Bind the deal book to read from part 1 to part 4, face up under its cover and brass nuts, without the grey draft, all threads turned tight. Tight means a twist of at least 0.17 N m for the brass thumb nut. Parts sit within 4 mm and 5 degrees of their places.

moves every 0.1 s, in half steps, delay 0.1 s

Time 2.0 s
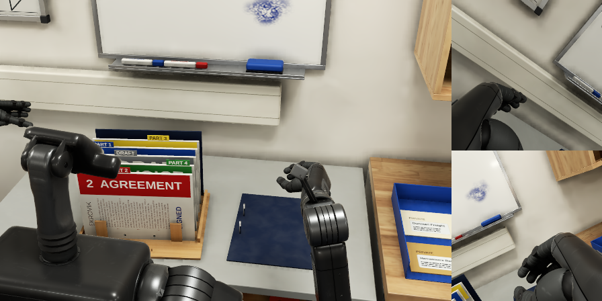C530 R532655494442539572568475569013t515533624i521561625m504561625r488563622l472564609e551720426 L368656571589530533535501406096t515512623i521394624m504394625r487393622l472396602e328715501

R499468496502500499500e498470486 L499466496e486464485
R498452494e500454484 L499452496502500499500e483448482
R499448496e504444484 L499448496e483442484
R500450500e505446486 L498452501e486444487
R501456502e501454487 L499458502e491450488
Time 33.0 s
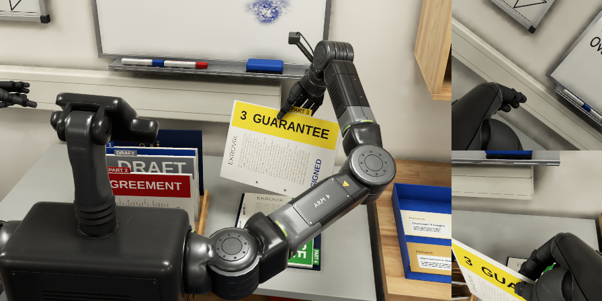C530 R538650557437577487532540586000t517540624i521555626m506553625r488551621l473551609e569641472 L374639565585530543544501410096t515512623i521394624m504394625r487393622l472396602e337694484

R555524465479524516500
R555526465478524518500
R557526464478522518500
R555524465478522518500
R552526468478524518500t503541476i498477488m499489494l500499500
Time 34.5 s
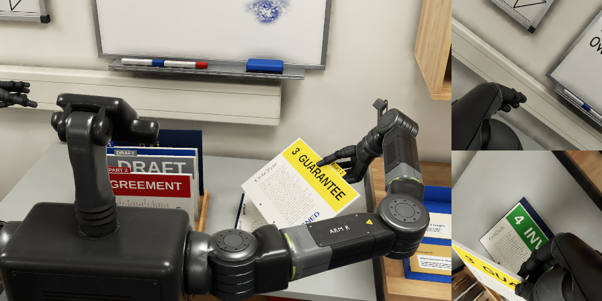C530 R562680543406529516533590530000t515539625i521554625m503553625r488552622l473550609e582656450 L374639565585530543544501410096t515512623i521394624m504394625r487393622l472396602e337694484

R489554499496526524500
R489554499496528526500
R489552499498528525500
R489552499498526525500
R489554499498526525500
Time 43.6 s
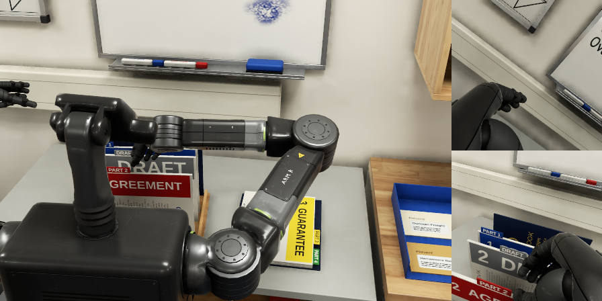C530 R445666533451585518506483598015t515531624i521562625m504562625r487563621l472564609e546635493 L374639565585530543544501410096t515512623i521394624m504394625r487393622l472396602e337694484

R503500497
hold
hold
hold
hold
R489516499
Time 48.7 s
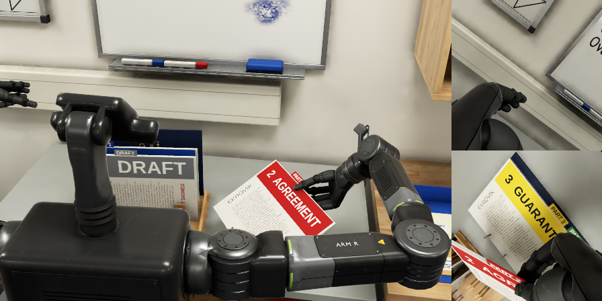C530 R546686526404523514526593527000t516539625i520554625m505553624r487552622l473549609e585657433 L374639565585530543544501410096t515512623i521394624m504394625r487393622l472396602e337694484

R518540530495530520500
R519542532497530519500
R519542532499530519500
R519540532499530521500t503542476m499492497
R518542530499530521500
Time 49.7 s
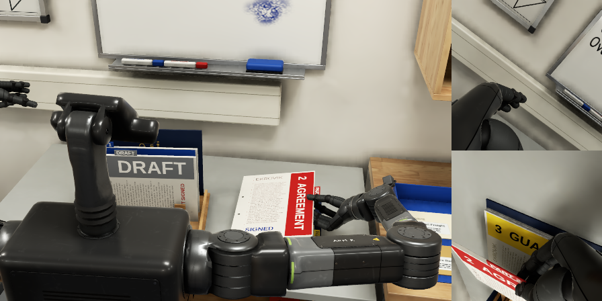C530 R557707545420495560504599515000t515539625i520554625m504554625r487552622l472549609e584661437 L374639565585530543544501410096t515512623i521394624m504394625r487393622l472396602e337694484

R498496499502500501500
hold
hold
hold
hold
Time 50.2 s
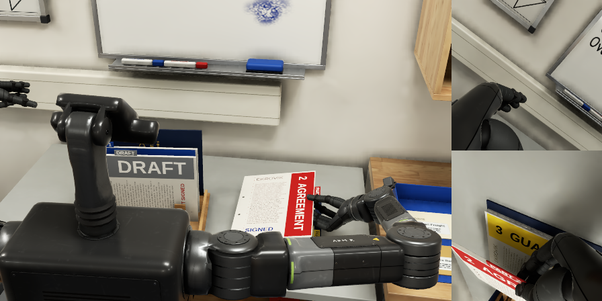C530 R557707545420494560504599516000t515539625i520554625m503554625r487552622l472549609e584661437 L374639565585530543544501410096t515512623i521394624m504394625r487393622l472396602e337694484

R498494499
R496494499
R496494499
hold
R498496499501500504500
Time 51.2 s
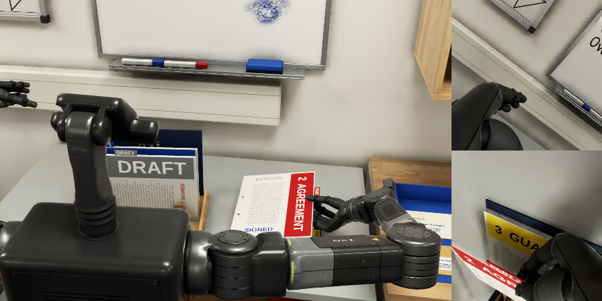C530 R557709544420493560503599515000t515539625i520554625m504554625r487552622l472549609e584662437 L374639565585530543544501410096t515512623i521394624m504394625r487393622l472396602e337694484

R501516498
R499512498
R499506498
hold
hold
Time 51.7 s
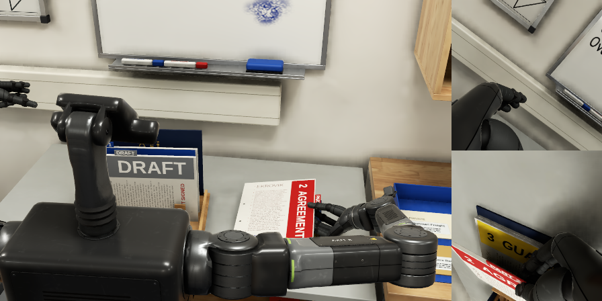C530 R558714544420492559501599515000t515539625i520554625m504554625r487552622l472549609e584663439 L374639565585530543544501410096t515512623i521394624m504394625r487393622l472396602e337694484

hold
R498498499497500497500t501523491i500488495m500497499r501496498
R498500499492502494500t501500500i500499500m500499500r500499500
R498500499484502488500t500499500i500501500m500501500r500501500l500501500
R498498499479504483500t500500499i499502500m500502500r500502500l499502500
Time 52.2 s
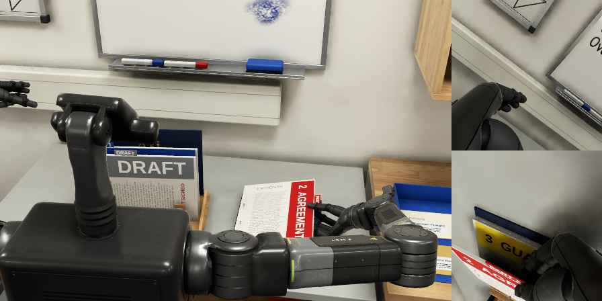C530 R558714544420496560504599512002t515537625i521554625m504554625r487552622l472549609e584663439 L374639565585530543544501410096t515512623i521394624m504394625r487393622l472396602e337694484

R496500501474504478500t500500499i500503500m500503500r500503500l500502500
R498500501473504476500t500499499i500503500m500503500r500503500l500503500
R498500501473504476500t500493499i500507500m500507500r500509499l501512500
R498502501474504478500t500495500i500505500m500505500r501507499l500513500
R500502500474504478500t500497500
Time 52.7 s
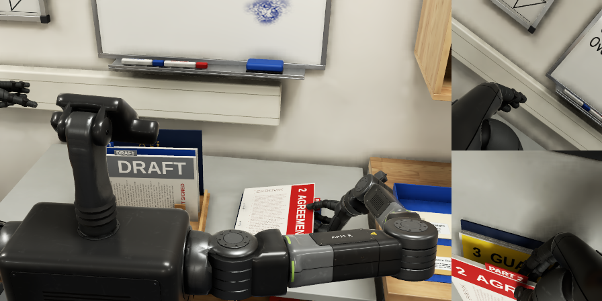C530 R558716544424525560524597490010t515534624i521559625m504559625r487558622l472557609e584660441 L374639565585530543544501410096t515512623i521394624m504394625r487393622l472396602e337694484

R504502501474504478500t500501500l502505499
R508502500476504479500r500499500
R510502499481504482500
R515502496487502489500
R521502494492500494500l499499500
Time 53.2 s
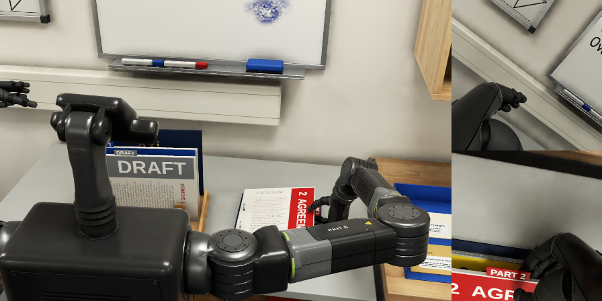C530 R560718544433551555540586469015t515532624i521562625m504562625r487563622l474569609e582657448 L374639565585530543544501410096t515512623i521394624m504394625r487393622l472396602e337694484

R529500492
R531496492r500498500l499496500e501494498
R535492493e501492496
R535490493r500499500l500497501
R523492494
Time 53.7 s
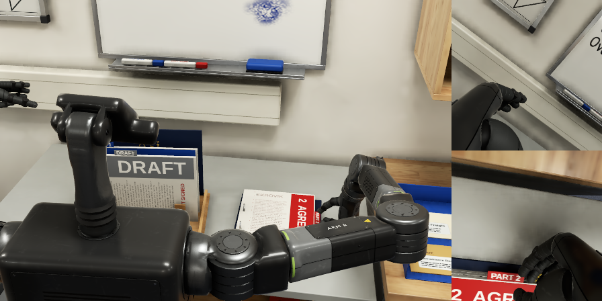C530 R568718543435554553542584466015t515532624i521562625m504562625r487562622l473566609e582656449 L374639565585530543544501410096t515512623i521394624m504394625r487393622l472396602e337694484

Rr500501500
hold
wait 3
R500500500
hold
hold
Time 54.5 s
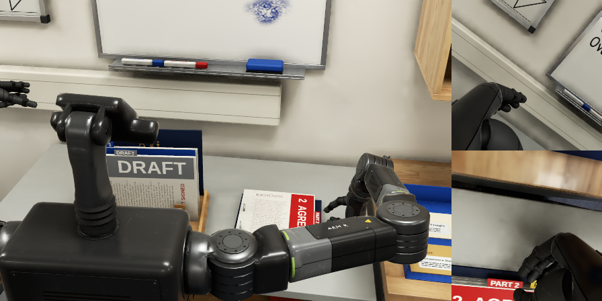C530 R571718543435554553542584466015t515532624i521562625m504562625r487563622l473565610e582656448 L374639565585530543544501410096t515512623i521394624m504394625r487393622l472396602e337694484

hold
R490468501501496498500
R478440502505492495500
R462432506510486491500
R451442509513480488500
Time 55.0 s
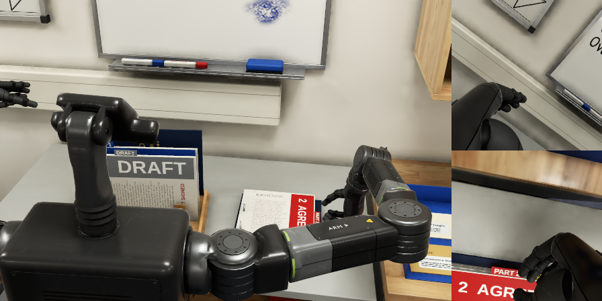C530 R568711543434555552546584469015t515532624i521562625m504562625r487563622l473565610e582655448 L374639565585530543544501410096t515512623i521394624m504394625r487393622l472396602e337694484

R441452511515476488500
R435458513517474485500
R433460511517474485500
R431460512519472485500
R429460513518472483500e497486513
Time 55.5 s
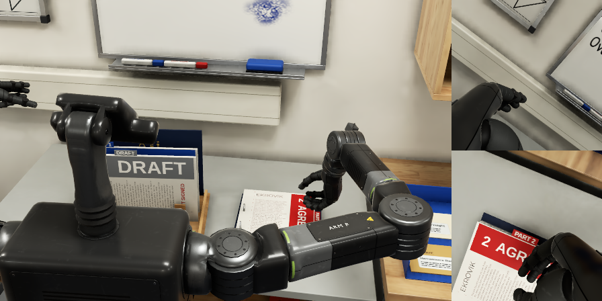C530 R552699546431557545560579494015t515532624i521562625m504562625r487563622l473565610e582653448 L374639565585530543544501410096t515512623i521394624m504394625r487393622l472396602e337694484

R429460513518472483500e494484518
R431460512519472485500e491486521
R431462512517472485500e492486523
R431460512517472485500e489484528
R431460514519472485500
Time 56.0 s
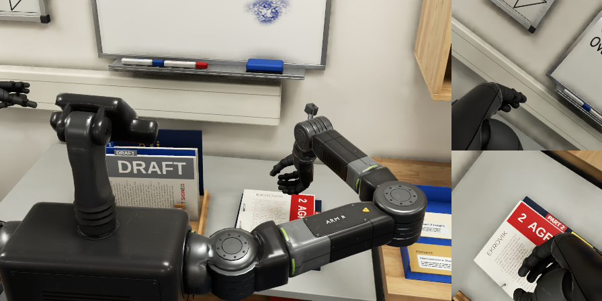C530 R533689549429561536570568523015t515532624i521562625m504562625r487563622l473565610e581649453 L374639565585530543544501410096t515512623i521394624m504394625r487393622l472396602e337694484

R431462512518472483500
R429458513518472483500
R431460512519474485500
R431460512519472485500
R431462512517472485500e477476537
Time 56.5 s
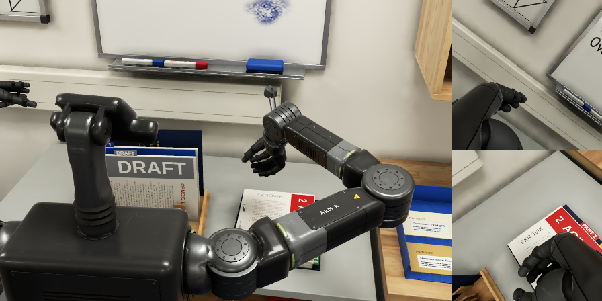C530 R514679553430566528569551551015t515532624i521562625m504562625r487563622l473565610e577645461 L374639565585530543544501410096t515512623i521394624m504394625r487393622l472396602e337694484

R431460512519472485500e474470536
R431460512519474485500e474476536
R430464510519474485500e472480536
R428466511518472483500
R428472511518472483500
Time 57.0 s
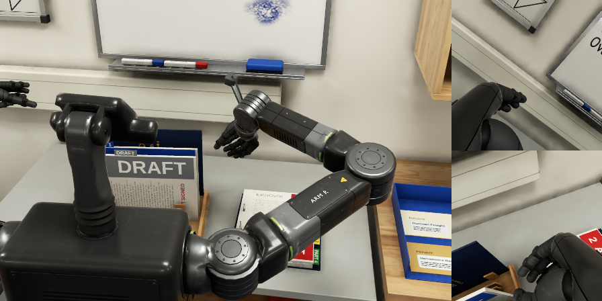C530 R496670556434572522559531574015t515532624i521562625m504562625r487563622l473565610e570639471 L374639565585530543544501410096t515512623i521394624m504394625r487393622l472396602e337694484

R426478511519472485500
R424486512517472485500
R423492512517472485500
R423496512519474485500e458484538
R423498512519474485500
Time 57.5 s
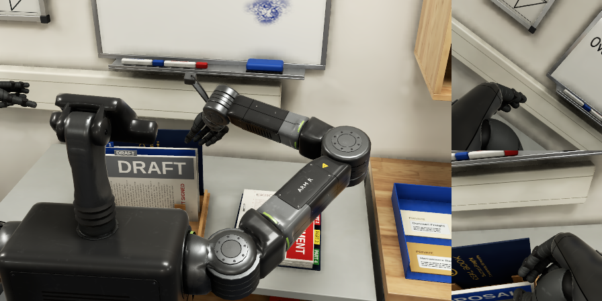C530 R476666560440578518540510591015t515532624i521562625m504562625r487563622l473565610e560635482 L374639565585530543544501410096t515512623i521394624m504394625r487393622l472396602e337694484

R423496512519472485500
R422498510519472485500
R422496510519472485500
R423496512519472485500e447490533
R428496511517476485500e447488528
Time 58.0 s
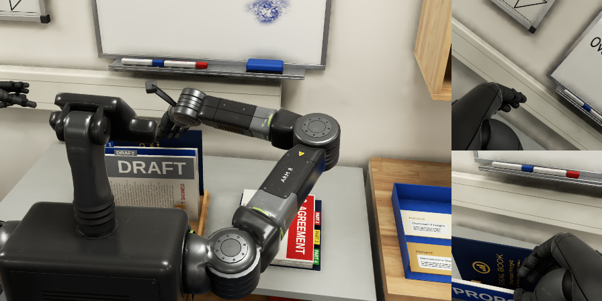C530 R454666563448584517516490598015t515532624i521562625m504562625r487563622l473565610e547633492 L374639565585530543544501410096t515512623i521394624m504394625r487393622l472396602e337694484

R456496505512486491500
hold
hold
R505498497501500502500
R501502498
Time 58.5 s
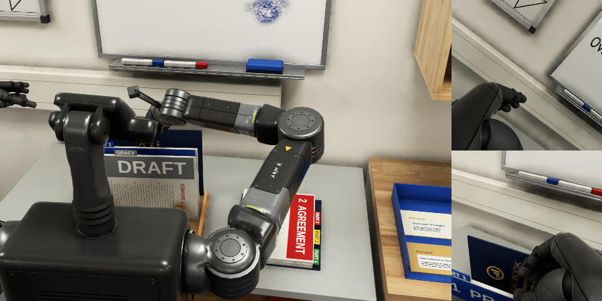C530 R447666565451585518506482598015t515532624i521562625m504562625r487563622l473565610e540632496 L374639565585530543544501410096t515512623i521394624m504394625r487393622l472396602e337694484

R489518497
R477536498
R479544497
R487540497
R495536497501498502500
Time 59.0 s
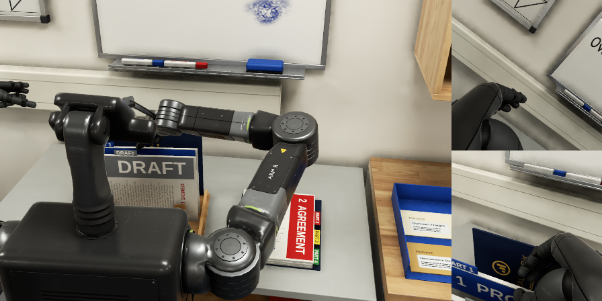C530 R443674565451585518506482598015t515532624i521562625m504562625r487563622l473565610e538635498 L373639566585530543544501410096t515512623i521394624m504394625r487393622l472396602e337694484

R499534496t500502500i500497500m500497500r500497500l500496500e497514505
R503522497t500504500i500495500m500495500r500494500l500494500e497506503
R501508498500500500500t500504500i500495500m500495500l500494500e497506503
Rt500504500i500494500m500495500r500494500l500494500e498500501
Rt500504500i500494500m500495500r500494500l500494500
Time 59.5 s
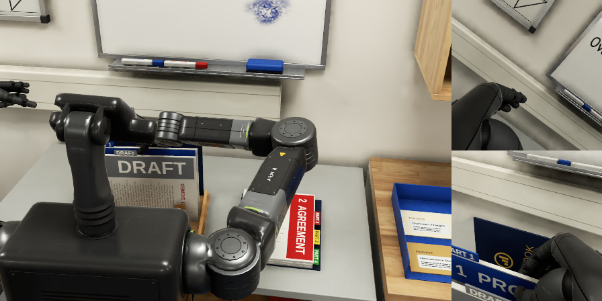C530 R442680565450585518505483598006t515535624i521557626m504557625r487557622l473558610e537639499 L374639565585530543544501410096t515512623i521394624m504394625r487393622l472396602e337694484

Rt500504500i500494500m500495500r500495500
Rt501507498i500495498m500499499r500495500l500495499
Rt503523490i499487494m501496497
Rt505537480i498480490m501492495r501494497
R503498497t506540476i498478488m501490495r502492496
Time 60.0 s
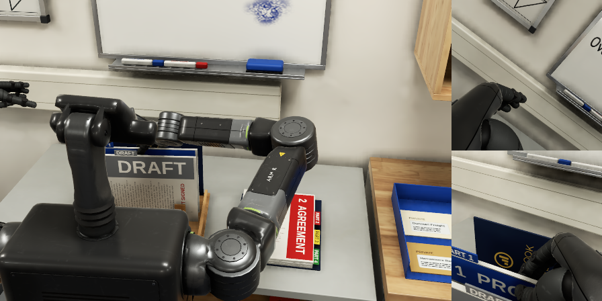C530 R442680565450585518505483598001t515538624i521553626m504553625r487552623l472552609e537638499 L374639565585530543544501410096t515512623i521394624m504394625r487393622l472396602e337694485

R505498497t505540477i498477488m500490495l501498499
Rt505539477
hold
Ri498476488
hold
R506480498494500500500
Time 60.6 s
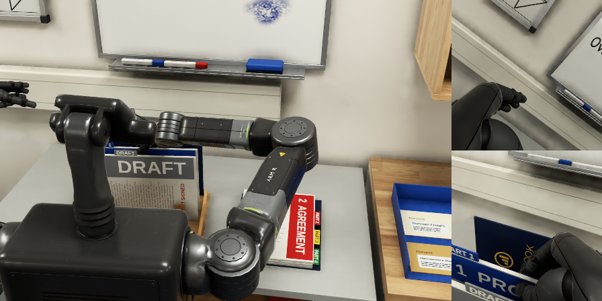C530 R442680565450585518505482598000t516539624i521554626m503553624r488551622l473552609e538639499 L373639565585530543544501410096t515512623i521394624m504394625r487393622l472396602e337694485

R508450500485496500500
R512420499482494501500
R522410498482494501500
R538410496484494502500
R557420495488496501500e525478479
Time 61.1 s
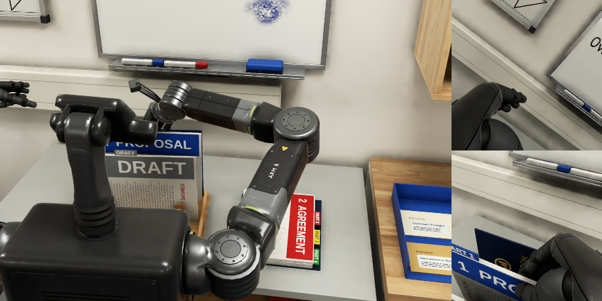C530 R446665565450586504500495600000t515538624i522553626m503553624r488551622l473551609e538632497 L374639565585530542544501410096t515512623i521394624m504394625r487393622l472396602e337694485

R577432494492498500500e538480471
R592442495494500500500e547490467
R602454494e551502466
R606458493498500501500e552506463
R608460492498500501500e550506462
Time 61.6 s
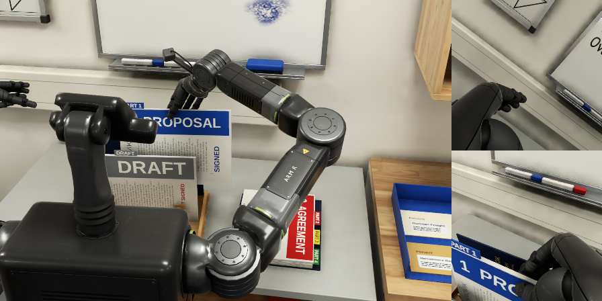C530 R468650563450586498499502600000t516539624i522554626m503552624r488550622l473550608e548629489 L374639565585530543544501410096t515512623i521394624m504394625r487393622l472396602e337694484

R605460491496498501500e542504464
R605462491e538504465
R605462491498500499500e533502467
R603466491496502499500
R597472491494504502500
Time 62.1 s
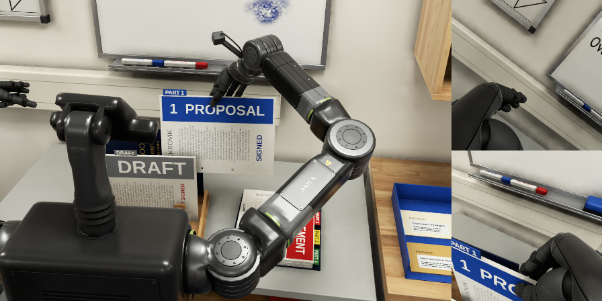C530 R496641562449586496499504600000t516539624i522554626m503552624r488550622l473550608e560630479 L374639565585530543544501410096t515512623i521394624m504394625r487393622l472396602e337694484

R586482490491508504500t503539477i497475487m501492496
R572498489485514506500
R561512488481520507500
R550522487479524508500
R546528486477526508500e514502482
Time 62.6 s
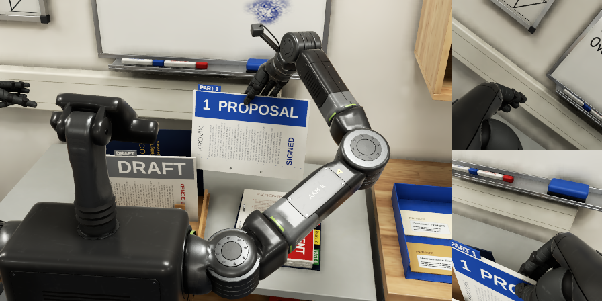C530 R516640560444583493510516598000t516539624i522554626m503552624r488550622l473550608e566632474 L374639565585530543544501410096t515512623i521394624m504394625r487393622l472396602e337694484

R546530486475526509500
R544530486475526509500
R544532486475528509500
R544532486476528510500
R546530486478526510500
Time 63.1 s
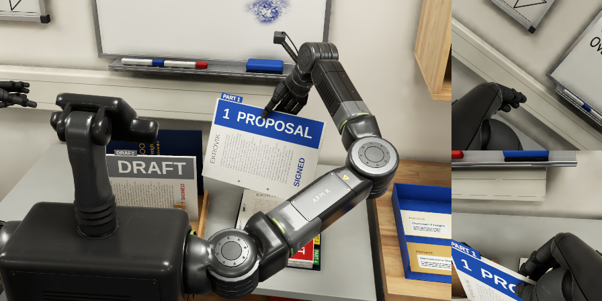C530 R527649557435576490531538587000t516538624i522554626m503552624r488550622l473550608e570634470 L374639565585530543544501410096t515512623i521394624m504394625r487393622l472396602e337694484

R544530486478526510500
R544532486476526510500
R543532484478526512500
R545532484479526516500
R545532484482526519500
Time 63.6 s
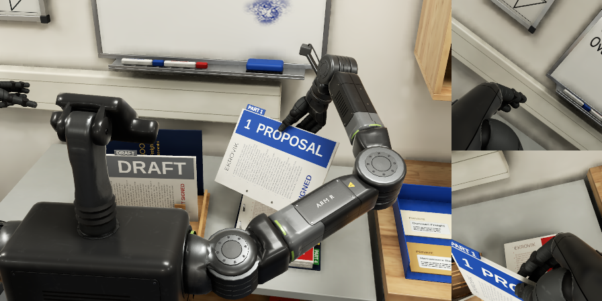C530 R539658554426566493545558568000t516538624i522553626m503552624r488550622l473550608e573638466 L374639565585530543544501410096t515512623i521394624m504394625r487393622l472396602e337694484

R543532484485526521500e516516473
R545532484487526522500
R543530482487526522500
R543532482488528524500
R543532482490528523500
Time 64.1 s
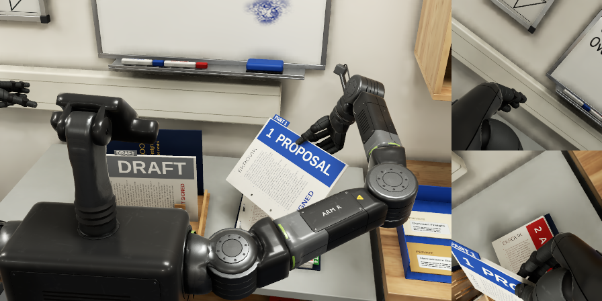C530 R550667550414550505546575548000t515538624i522553626m503552624r488550622l473550608e577644460 L374639565585530543544501410096t515512623i521394624m504394625r487393622l472396602e337694484

R543532482490526523500
R543532482488526524500
R541534483488526524500
R537534484488526524500
R531538484490526523500
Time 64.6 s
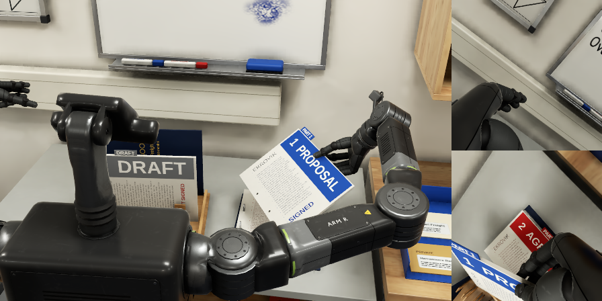C530 R562676547408533523538588529000t515538624i522553626m503552624r488550622l473550608e581650452 L374639565585530543544501410096t515512623i521394624m504394625r487393622l472396602e337694484

R521544484492526525500
R505554486494526526500m501493497r501493496
R491562490495524528500
R481570491497524530500
R475574492499524529500
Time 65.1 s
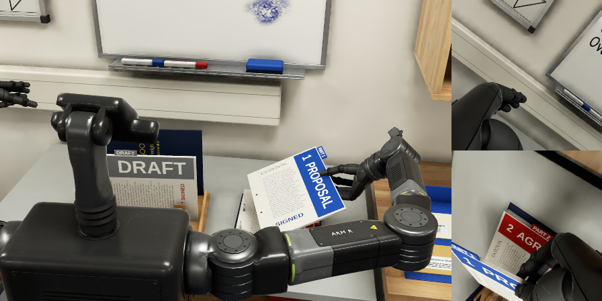C530 R564690545411513543522596516000t515538624i522553626m504552624r487551622l473550608e583656444 L374639565585530543544501410096t515512623i521394624m504394625r487393622l472396602e337694484

R471574491501522529500
R471572491502522531500
R478556493502518522500
R488528495501510512500
hold
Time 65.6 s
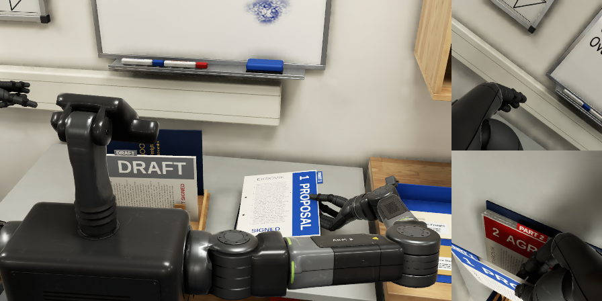C530 R558708544420493559502599514000t515537624i522552625m504552624r487551622l473550608e584661438 L374639565585530543544501410096t515512623i521394624m504394625r487393622l472396602e337694484

R498496499
hold
hold
hold
R496494499
hold
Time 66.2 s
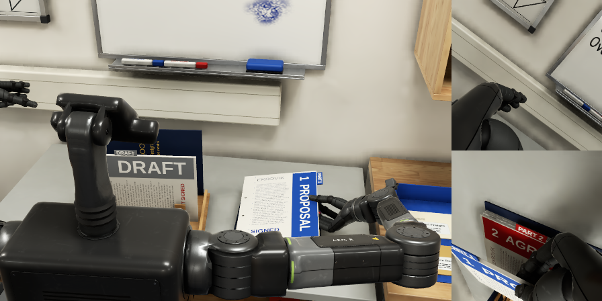C530 R558708544420493559502599515000t515537624i522552625m504552624r487551622l473550608e584661437 L374639565585530543544501410096t515512623i521394624m504394625r487393622l472396602e337694484

hold
hold
R493510498499504502500
R487522497498508501500
R489524497498508501500
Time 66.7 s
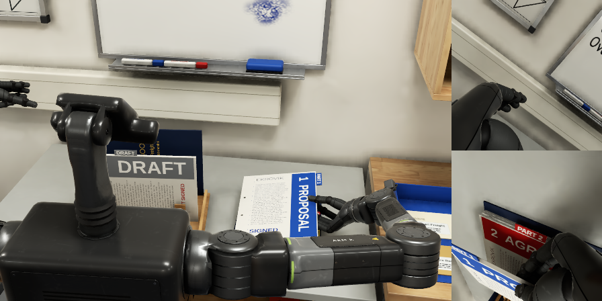C530 R557709544421493561502599514000t515537624i522552625m504552624r487551622l473550608e584661437 L374639565585530543544501410096t515512623i521394624m504394625r487393622l472396602e337694484

R493516498e501496502
R498512499
R500508500
R499506498
hold
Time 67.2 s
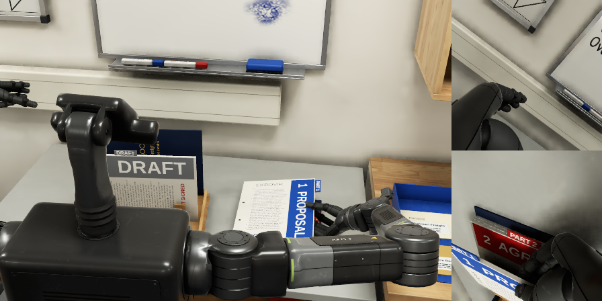C530 R557714544423494563503599513000t515537624i522552625m504552624r487551622l473550608e584662438 L374639565585530543544501410096t515512623i521394624m504394625r487393622l472396602e337694484

R498498499
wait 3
R499496498
hold
R501496498
R499496498
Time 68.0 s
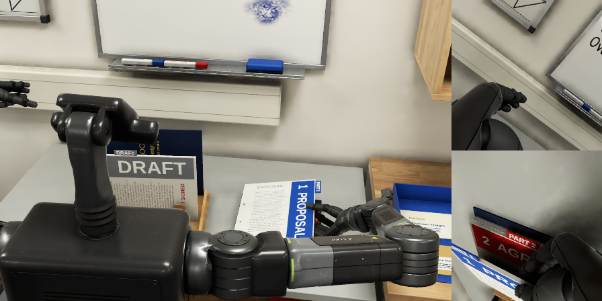C530 R557714544422494563503599513000t515537624i522552625m504552624r487551622l473550608e584662438 L374639565585530543544501410096t515512623i521394624m504394625r487393622l472396602e337694484

R498496499
hold
Rm501494498
hold
hold
R498496499497502497500t502522491i498488495m500497499r501496498
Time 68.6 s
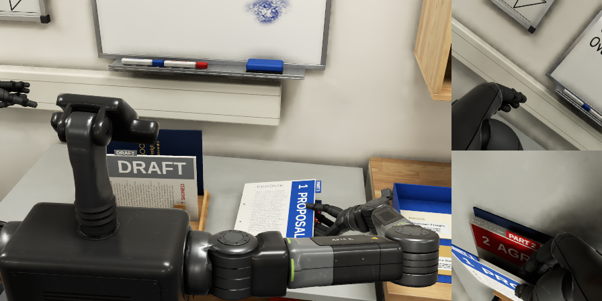C530 R557714544423494563503599513000t515537624i522552625m504553625r487551622l473550608e584662438 L374639565585530543544501410096t515512623i521394624m504394625r487393622l472396602e337694484

R496496499492502494500t500499500i500499500m499500500r500499500
R496496499484502488500i500501500m500501500r500501500l500501500
R496496501477502483500t500499500i501502500m500502500r500502500l500502500
R496496501472504480500i500503500m500502500r500502500l500503500
R498498501472504479500t500499500i500503500m500503500r500502500
